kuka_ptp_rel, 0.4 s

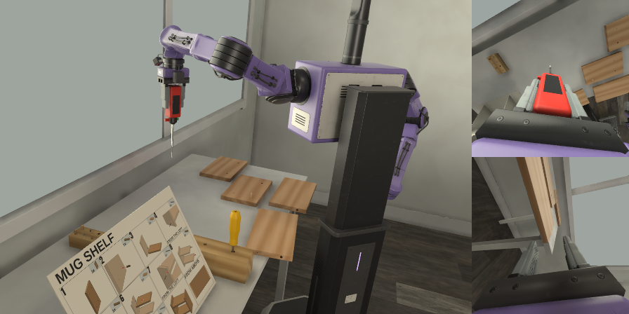R joints 44 55 34 109 -124 90 19, 206 -162 812, 72 67 -19, 14 12 98, 50. L joints 62 133 123 119 76 110 -28, 248 551 1162, 0 0 -100, 26 -96 0, 46. Torso joints 845. Base. Camera -1038 844 1458, 87 -36 -34, -36 -93 7

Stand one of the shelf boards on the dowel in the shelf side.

R: PTP_REL {A1 -9.53, A2 -15.68, A3 5.61, A4 -15.14, A5 -3.21, A6 5.32, A7 -2.42}
L: PTP_REL {A1 0.18, A2 0.20, A3 -0.25, A4 0.11, A5 0.05, A6 -0.12, A7 -0.09}
L: GRIP(36.0)
